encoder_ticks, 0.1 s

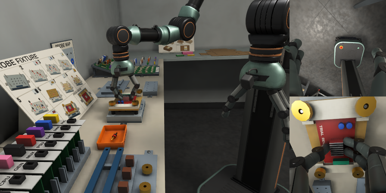R joints 26 6 68 6 -96 41, 549 -287 75, -3 1 -100, 72 -69 -3, 24, tips 0 -22 145, 12 18 146, -12 18 146. L joints 13 -10 93 -10 -106 89, 484 182 114, 0 0 -100, 0 -100 0, 126, tips 0 75 145, 12 -74 147, -12 -74 147. Torso joints 880. Base. Camera 941 364 348, -56 -75 -35, -79 61 -5
2346,2120,2822,2118,954,2518,24,0,-22,145,12,18,146,-12,18,146,2196,1940,3112,1938,837,3065,126,0,75,145,12,-74,147,-12,-74,147,880,0,0,2048

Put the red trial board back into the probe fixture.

2345,2121,2825,2119,951,2518,41,0,-35,145,12,32,146,-12,31,146,2196,1940,3112,1938,837,3065,126,0,75,145,12,-74,147,-12,-74,147,880,0,0,2048
